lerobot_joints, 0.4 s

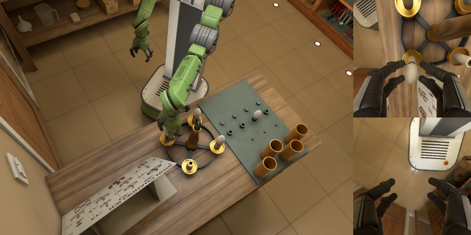R joints -9 -30 -11 105 159 75 73, 172 -185 702, 0 0 -100, -8 100 0, 70, tips 18 -43 147, 18 43 147, -18 43 147, -18 -43 147. L joints 5 43 14 39 140 119 14, 663 250 979, 0 -1 -100, 50 87 0, 29, tips 18 23 146, 18 -23 147, -18 -23 146, -18 23 146. Torso joints 828. Base. Camera 1132 437 2029, -45 -16 -88, -46 88 8
{"right_j1.pos": -8.5, "right_j2.pos": -30.3, "right_j3.pos": -10.9, "right_j4.pos": 105.4, "right_j5.pos": 158.6, "right_j6.pos": 75.5, "right_j7.pos": 72.8, "right_grip.pos": 55, "right_thumb_x.pos": 18.4, "right_thumb_y.pos": -43.3, "right_thumb_z.pos": 146.9, "right_index_x.pos": 18.4, "right_index_y.pos": 42.6, "right_index_z.pos": 146.8, "right_middle_x.pos": -18.4, "right_middle_y.pos": 42.6, "right_middle_z.pos": 146.8, "right_ring_x.pos": -18.4, "right_ring_y.pos": -42.6, "right_ring_z.pos": 146.8, "left_j1.pos": 5.3, "left_j2.pos": 43.4, "left_j3.pos": 14.3, "left_j4.pos": 39.0, "left_j5.pos": 139.9, "left_j6.pos": 119.1, "left_j7.pos": 14.4, "left_grip.pos": 23, "left_thumb_x.pos": 18.3, "left_thumb_y.pos": 22.8, "left_thumb_z.pos": 146.3, "left_index_x.pos": 18.4, "left_index_y.pos": -22.7, "left_index_z.pos": 146.6, "left_middle_x.pos": -18.4, "left_middle_y.pos": -23.1, "left_middle_z.pos": 146.2, "left_ring_x.pos": -18.4, "left_ring_y.pos": 23.1, "left_ring_z.pos": 146.3, "t1.pos": 827.9, "forward.pos": 0.0, "left.pos": 0.0, "turn_left.pos": 0.0}

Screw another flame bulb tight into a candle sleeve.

{"right_j1.pos": -8.5, "right_j2.pos": -30.3, "right_j3.pos": -10.8, "right_j4.pos": 105.4, "right_j5.pos": 158.6, "right_j6.pos": 75.5, "right_j7.pos": 72.8, "right_grip.pos": 56, "right_thumb_x.pos": 18.4, "right_thumb_y.pos": -43.2, "right_thumb_z.pos": 146.9, "right_index_x.pos": 18.4, "right_index_y.pos": 42.9, "right_index_z.pos": 146.8, "right_middle_x.pos": -18.4, "right_middle_y.pos": 42.9, "right_middle_z.pos": 146.8, "right_ring_x.pos": -18.4, "right_ring_y.pos": -42.9, "right_ring_z.pos": 146.8, "left_j1.pos": 5.2, "left_j2.pos": 44.6, "left_j3.pos": 10.1, "left_j4.pos": 43.1, "left_j5.pos": 139.0, "left_j6.pos": 120.5, "left_j7.pos": 61.4, "left_grip.pos": 23, "left_thumb_x.pos": 18.1, "left_thumb_y.pos": 23.4, "left_thumb_z.pos": 146.5, "left_index_x.pos": 18.4, "left_index_y.pos": -22.6, "left_index_z.pos": 146.7, "left_middle_x.pos": -18.4, "left_middle_y.pos": -22.8, "left_middle_z.pos": 146.2, "left_ring_x.pos": -18.4, "left_ring_y.pos": 23.2, "left_ring_z.pos": 146.0, "t1.pos": 828.0, "forward.pos": 0.0, "left.pos": 0.0, "turn_left.pos": 0.0}
